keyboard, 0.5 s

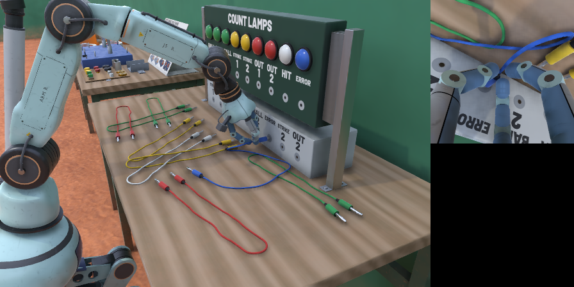R 95 427 915, 40 91 14, -42 5 91, 10, tips 0 -13 147, 11 6 147, -11 7 146. Base. Camera 473, -1 43 90, 100 3 0

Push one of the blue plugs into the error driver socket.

> d20 w9 x10 thumb 0 4 -2 index -8 -5 -4 middle 8 -5 -4
